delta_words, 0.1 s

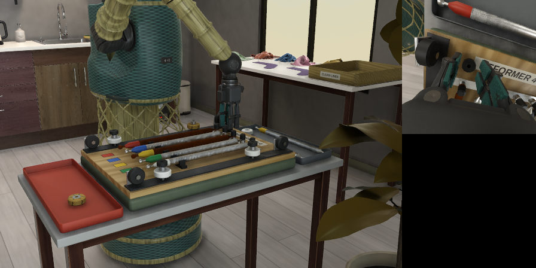R 108 460 1657, 0 100 0, 54 0 -84, 42. Base. Camera 556, 0 29 96, 100 1 0

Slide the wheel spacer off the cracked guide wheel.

R left 2 up 36 tipaway 0 B500500500
